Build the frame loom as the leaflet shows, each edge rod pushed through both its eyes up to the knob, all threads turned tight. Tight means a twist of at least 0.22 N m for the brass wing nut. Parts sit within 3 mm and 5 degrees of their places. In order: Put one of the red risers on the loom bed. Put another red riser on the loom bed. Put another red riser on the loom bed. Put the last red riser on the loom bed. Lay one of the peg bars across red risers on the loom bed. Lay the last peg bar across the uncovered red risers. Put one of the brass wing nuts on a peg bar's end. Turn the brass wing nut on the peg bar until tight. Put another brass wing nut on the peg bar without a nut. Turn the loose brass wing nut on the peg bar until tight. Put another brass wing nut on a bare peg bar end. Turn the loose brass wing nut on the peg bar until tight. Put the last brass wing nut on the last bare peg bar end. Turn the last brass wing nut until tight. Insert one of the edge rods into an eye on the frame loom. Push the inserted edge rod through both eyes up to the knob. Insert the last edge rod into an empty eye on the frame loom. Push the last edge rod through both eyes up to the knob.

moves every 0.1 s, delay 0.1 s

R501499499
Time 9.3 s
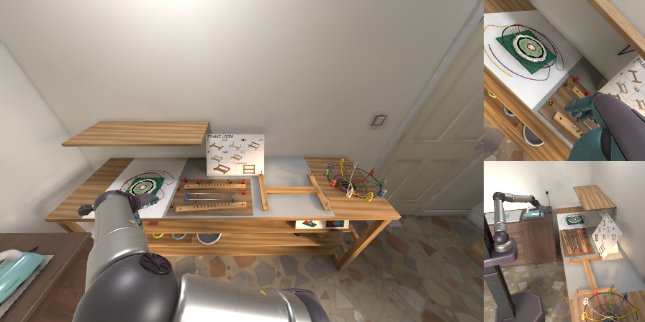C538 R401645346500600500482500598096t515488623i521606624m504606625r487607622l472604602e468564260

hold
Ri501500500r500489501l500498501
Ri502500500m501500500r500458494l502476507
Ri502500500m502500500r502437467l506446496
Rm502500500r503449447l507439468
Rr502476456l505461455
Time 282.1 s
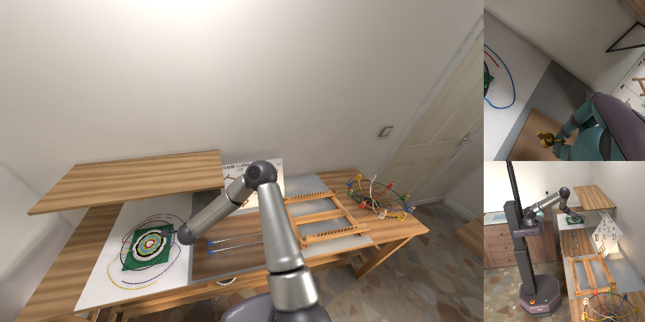C538 R443692359498599511488489599000t515539624i517552626m506544564r490541558l478541552e515586339

B500482475
R503499500 B500469457
B500458442
B500451433
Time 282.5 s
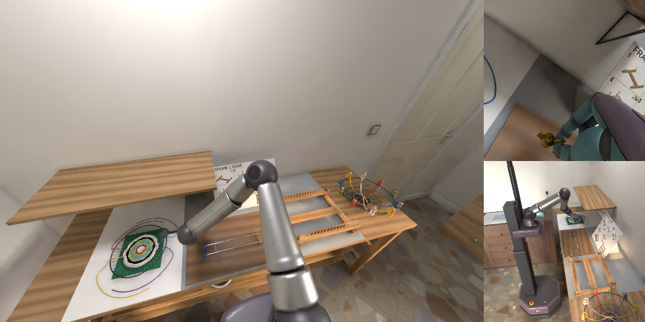C538 R444692359499599511488489599000t515539624i517552626m506544564r490541558l478541552e521586341

Rt502508498r500501499 B500449429
B500451432
B500457440
B500466453
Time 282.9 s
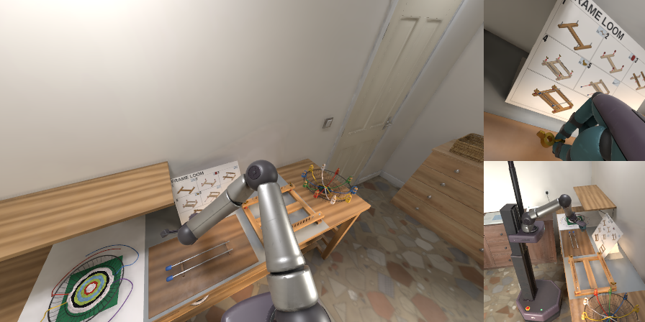C538 R442693358498599511488489599000t516539625i517552626m506544564r490542557l478541552e518586340

B500479469
B500492487
hold
hold
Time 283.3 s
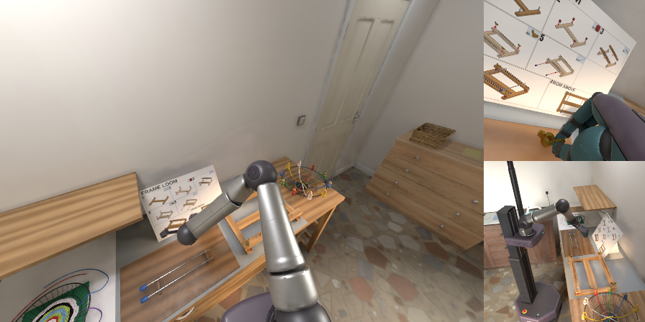C538 R442692358498599511488489599000t516539625i517552626m506544564r490542557l478541552e513586339

hold
hold
hold
hold
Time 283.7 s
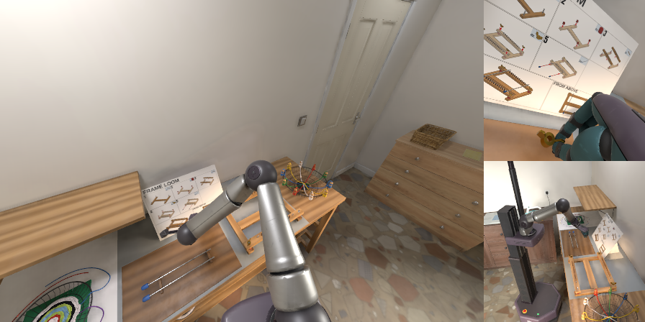C538 R443693359498599511488489599000t516539625i517552626m506544564r490542557l478541552e515586339

hold
R504499500
R517499503500503500500
R534499507500507500500
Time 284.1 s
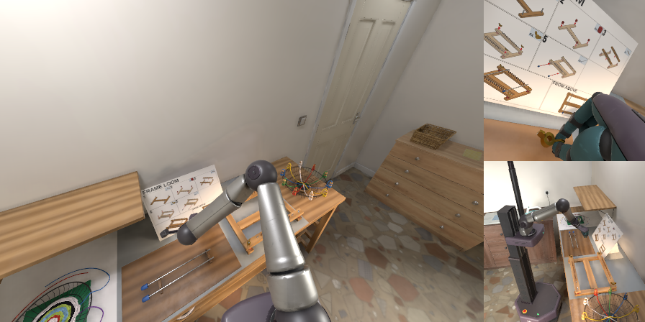C538 R444693359498599511489489599000t516539625i517552626m506544564r490542557l478541552e516586339

R552499511500511500500
R564499514500513500500e537489499
R569500515500514500500e542489498
R571500515501515500500e543490497
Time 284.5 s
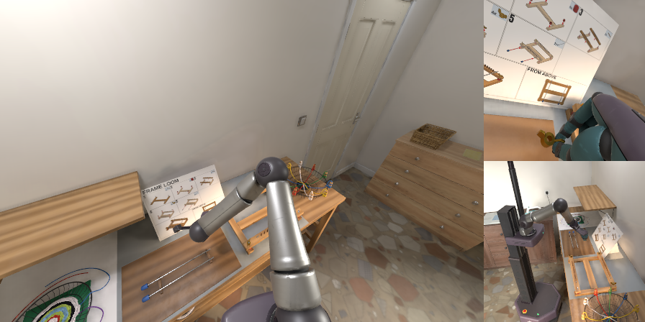C538 R462693363500599511502489599000t516539625i517552626m506544564r490542557l478541552e526582339

R571500515501515500500t501508497i500493498e542490495
R571499515501515500500
R571499515500515500500
R572500515500514500500
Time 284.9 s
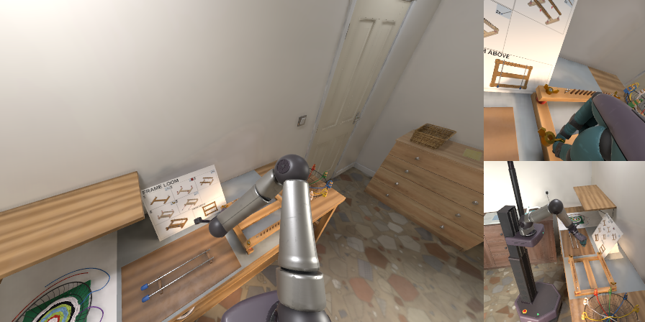C538 R484693368502599512519488598000t516539624i516552626m506544564r490542557l478541552e540579337

R572500515500514500500e540490487
R571500515500515500500e540492486
R571499515500515500500e539493485
R571499515501515500500e536493483
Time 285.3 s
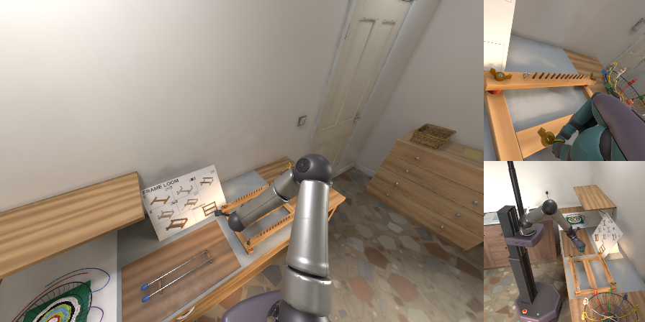C538 R507693374503599511534488593000t516539624i516552626m506544564r490542557l478541552e552575332

R571499515501515500500e533493483
R571500515501515500500e531494483
R571500515500515500500e529495483
R571500515500514500500e527496483
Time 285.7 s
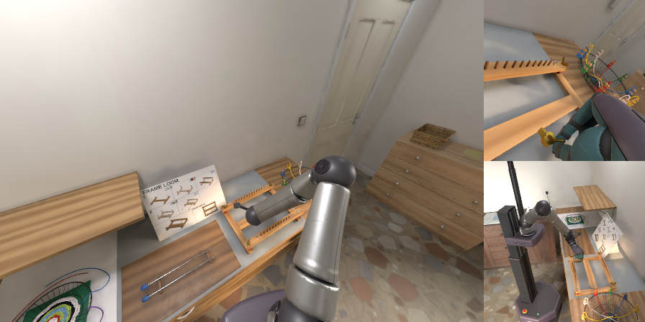C538 R530693379505599511549488586000t516539624i516552626m506544564r490542557l478541552e563573326

R571499515500514499500e525497484
R570499515501514500500e524499485
R570499515501515500500e522501486
R570500516501515500500e520502488
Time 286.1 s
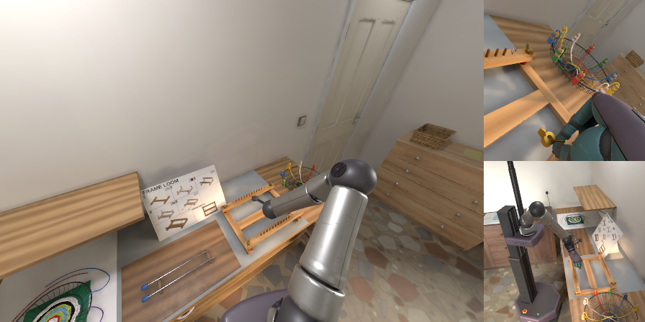C538 R553693384507599511563488577000t516539624i516552626m506544564r490542557l478541552e571573321

R570500515500515500500e519504489
R569500515500514500500e518506492
R567503514500515500500e517510495
R562508513501515499500
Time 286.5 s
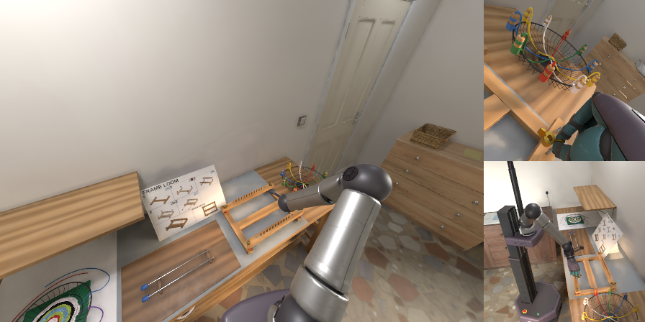C538 R576694389508599509574488566000t516539624i516552626m506544564r490542557l478541552e577574318

R544515509501513499500
R525520505501509499500
R510516502500505500500
hold
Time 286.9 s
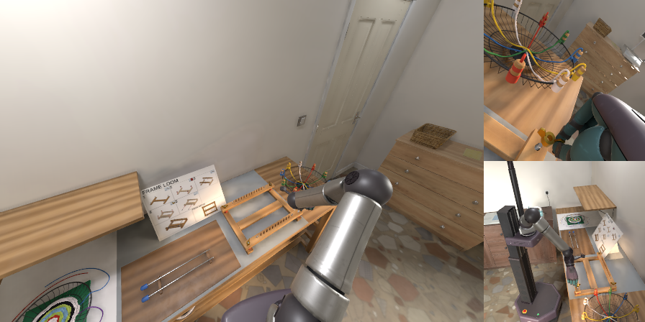C538 R588699392510599509582487556000t516539624i516552626m506544564r490542557l478541552e580580320

R500502499500501500500
hold
hold
R499499499t500508498
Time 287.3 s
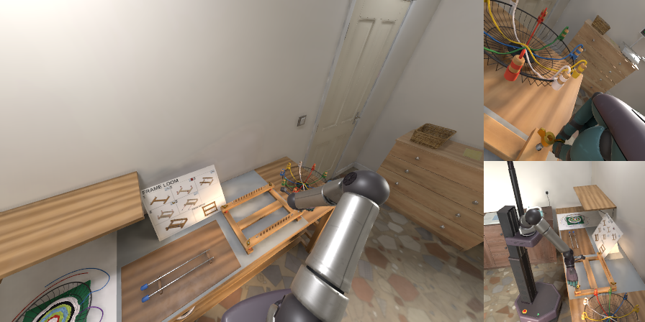C538 R588700392510599508582487555000t516539624i516552626m506544564r490542557l478541552e580581321

hold
R499499499
R498499499
R497499499
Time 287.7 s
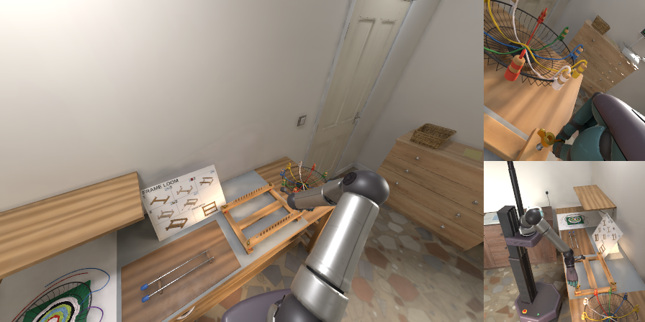C538 R588700392510599508582487555000t515539625i516552626m506544564r490542557l478541552e580581321

hold
hold
hold
R500499499500499501500
R501501498501492503500
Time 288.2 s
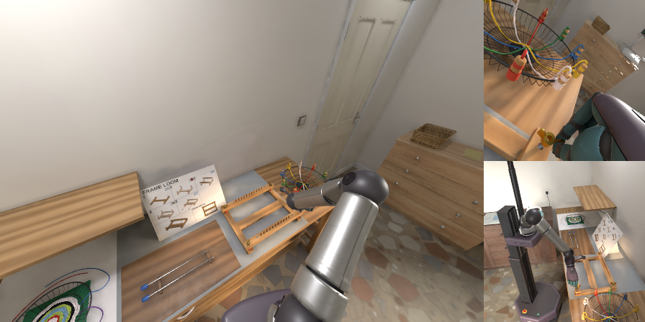C538 R587700392510599508582487555000t515539625i516552626m506544564r490542557l478541552e580581321

R502502498501486504500
R502502498501487504500
R501501498
hold
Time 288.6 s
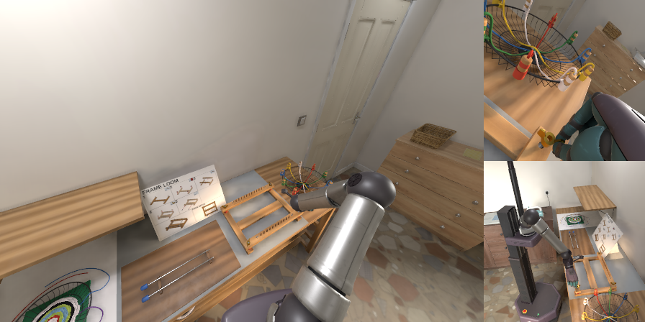C538 R587701392505599510575490565000t515539625i516552626m506544564r490542557l478541552e582580318

R499500499
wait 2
R500500499
R500502500500499500500
R500503500
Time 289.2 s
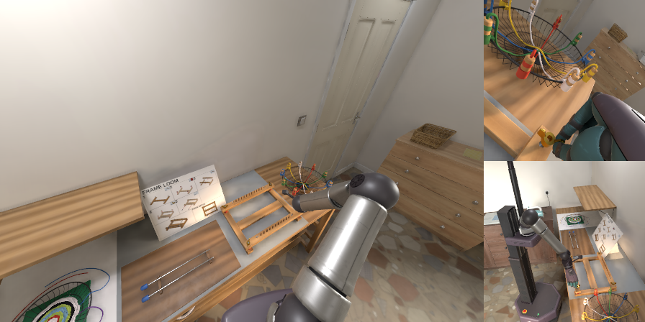C538 R587701392504599510575490566000t515539625i516552626m506544564r490542557l478541552e583580318

R499503500
R499502499
R499501499
R500501499
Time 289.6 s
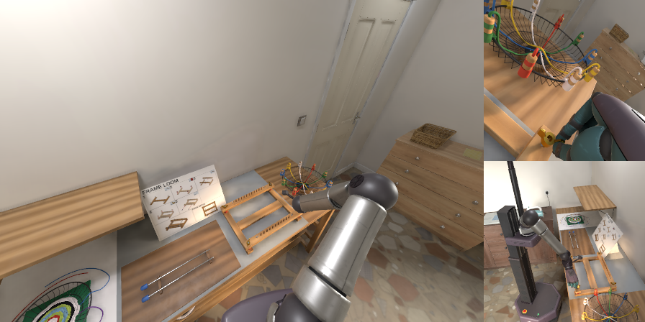C538 R587702392504599510574490566000t515539625i516552626m506544564r490542557l478541552e583581318

R501500499
R500500498
hold
R499501498
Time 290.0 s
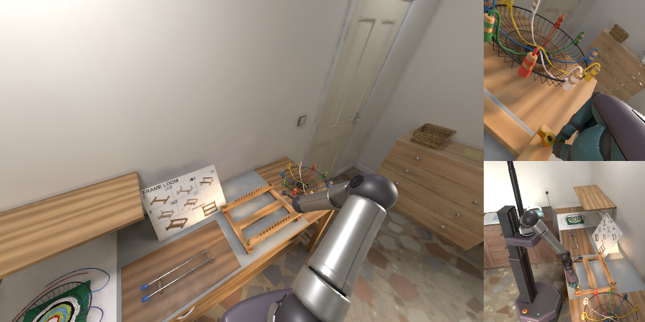C538 R587703392504599510574490566000t515539625i516552626m506544564r490542557l478541552e583581318

hold
hold
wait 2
R499501499500500499500
R499502499
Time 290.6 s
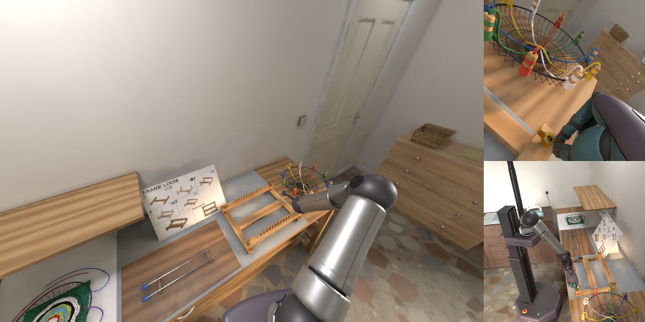C538 R587703392504599510574490566000t515539625i516552626m506544564r490542557l478541552e583582319

R500503499501500499500
R500502499501502500500e503505501
R499501498501510500500e498506506
R497501498500521500500
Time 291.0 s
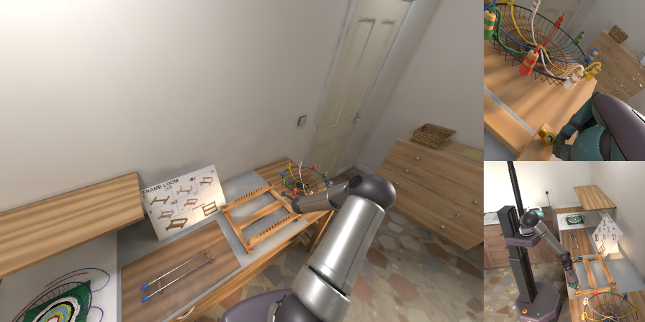C538 R587704392505599511575489566000t515538625i516552626m506544564r490542557l478541552e584583319

R495501497500539500500e482513523
R492501496500555500500e477522531
R489501496500567500500e475533536
R486501496499572500500
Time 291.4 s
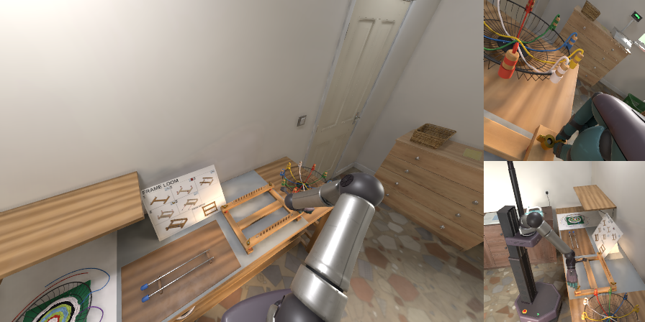C538 R587704392509599509595489528000t514539625i516552626m506544564r490542557l478541552e578588327

R485501498499574501500
R484501500499575501500
R486501504499575501500
R487501505499570501500
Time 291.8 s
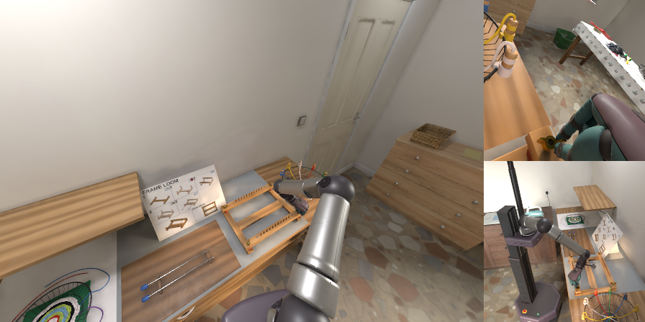C538 R584704391512599499585489449000t513540624i516553626m506544564r490542557l478541552e570604338

R490500504499551501500
R494500502
hold
hold
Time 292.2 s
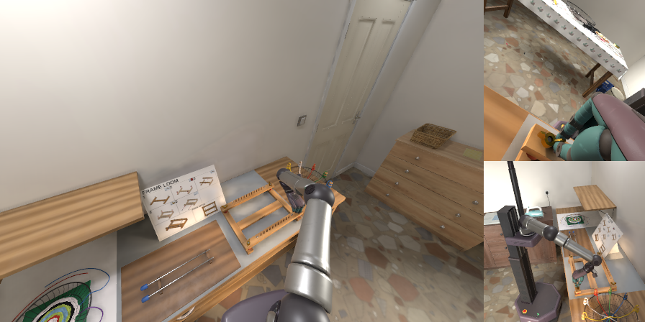C538 R581704392509599492547489412000t515540624i516553626m506544564r490542557l478541552e567615341

hold
hold
Rt501504499i501496499
Rt500499500i500501500
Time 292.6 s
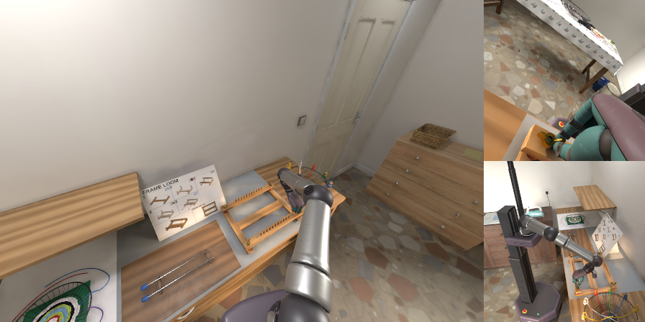C538 R581704392509599492546489412000t515540624i516553626m506544564r490542557l478541552e567615341

Rt500498500i500502500
Rt500496500i499504500
Rt500490500i498512500m500500502r500500502l500500502
Rt500487500i498518499m500499506l500499504
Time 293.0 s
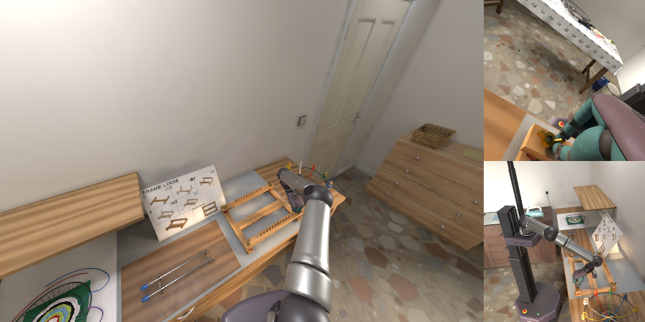C538 R581704392509599492546489412001t515535625i516556627m506544565r490542557l478541552e566615341

Rt500492500i498518498m500499507r500498506l500499503
Ri499506499r500499504l501498504
Ri500498500m500499503r500500504l501499504
Rm500500502r500500502l501499503
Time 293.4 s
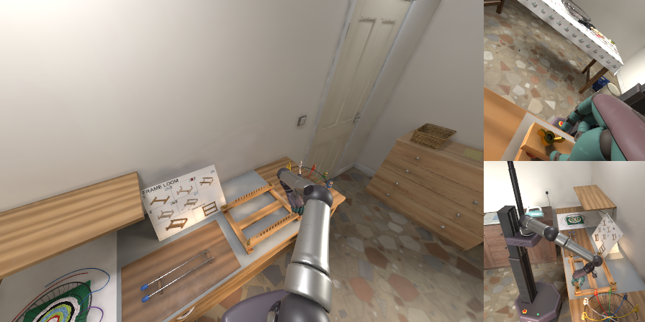C538 R581704392509599492546489412015t515527625i514570625m507543572r490541563l478539557e567615341

R501495499501489501500m500500502r500499503
R502488499503469503500r500500502l500500501
R504482500504450505500m500501501r500500502l500500501
R506480499505439507500
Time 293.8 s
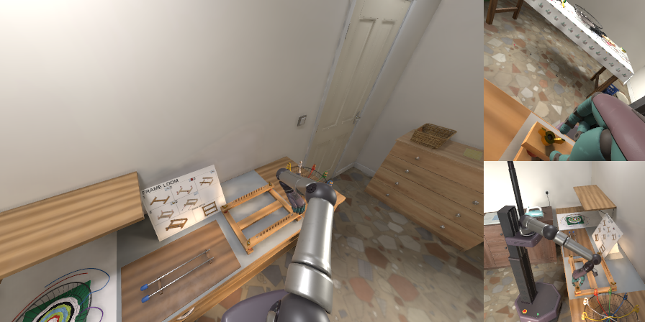C538 R581702392508600497567493426013t515527625i515567625m507543573r490541566l478539559e570606338

R506483500503435508500
R505487501502434508500
R504492502500434508500
R504495502499434508500e533473460
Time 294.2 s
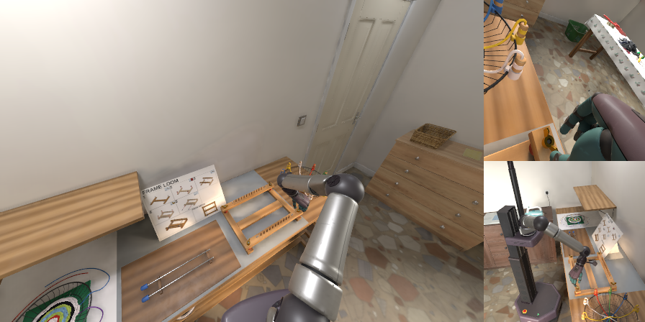C538 R583697394498600502600502491014t515527625i515567625m507544574r490541566l478539559e578589327

R504498502497434508500
R504499503496434508500
R504500503495436507500
R502500503495440506500
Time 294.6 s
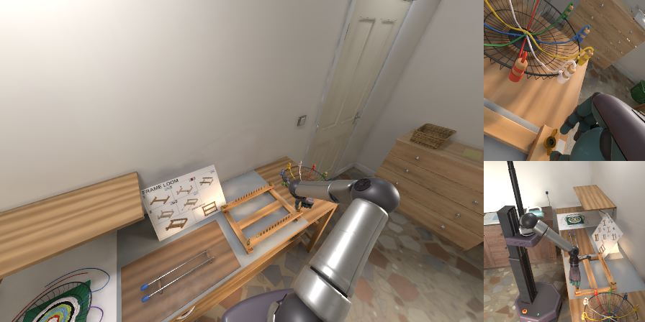C538 R584697395491599493579512560014t515527625i515567625m507544574r490541566l478539559e589585315

R501502502495444504500
R499505502497446503500
R499510501499447501500e536539475
R500512501e529537482
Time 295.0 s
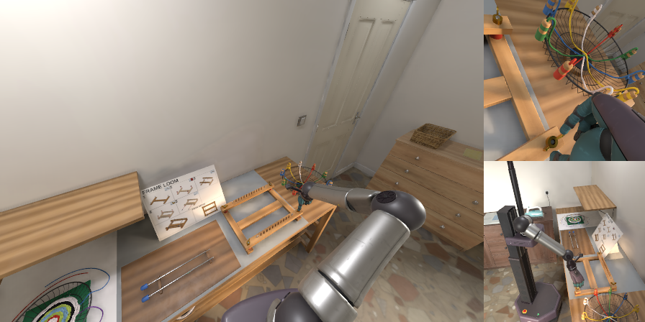C538 R584698395495598483529518594014t515527625i515567625m507544574r490541566l478539559e599591307

R502513500501496500500e509517498
R502511500501525500500e488496516
R501509499500546500500e476485526
R500505498500557500500e472485529
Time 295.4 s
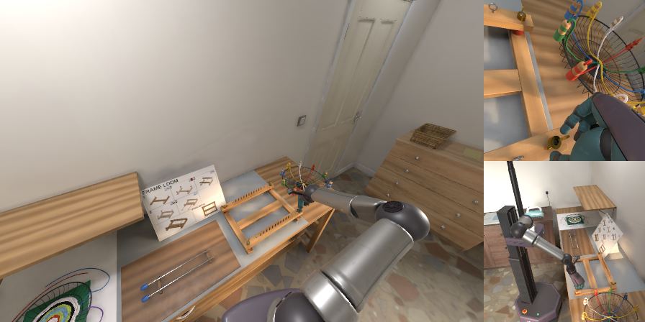C538 R584703395493598483537518591014t515527625i515567625m507544574r490541566l478539559e599594309

R501502497500564499500e471491531
R501500497501569499500
R501500496500572499500i500499500
R500499496500573499500t501501500
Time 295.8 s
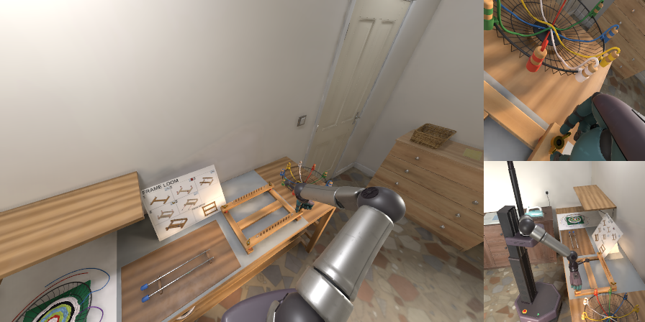C538 R585703395484598493589518542014t514526625i515567625m507544574r490541566l478539559e590592318

R499499496500573499500t502501500
R498499496499573500500
R498499496499574500500
R498500496499574500500
